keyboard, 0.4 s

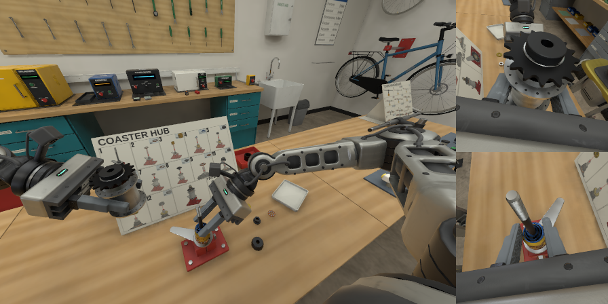R -65 362 212, -69 64 -33, -43 0 90, 30. L -197 239 204, 93 37 5, 6 0 -100, 48. Base. Camera 474, 0 56 83, 100 0 0

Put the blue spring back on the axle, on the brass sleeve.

R> f3 x9 L> x10
